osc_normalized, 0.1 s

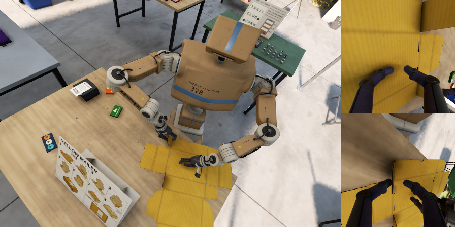R 336 -144 74, -1 45 -90, 0 90 45, 25, tips 0 -22 146, 0 20 147. L 447 -29 24, 0 -53 -85, 0 -85 53, 22, tips 0 21 146, 0 -18 145. Base. Camera 721 -193 952, -54 2 -84, -20 97 15

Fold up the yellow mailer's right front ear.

[0.000, 0.092, 0.010, 0.000, 0.000, 0.000, 0.63, 0.000, 0.005, -0.006, 0.000, 0.000, 0.000, 0.000, 0.000, 0.000, 0.000, 0.000, 0.000, 0.01, 0.000, 0.000, 0.000, 0.000, 0.000, 0.000, 0.000, 0.000, 0.000]
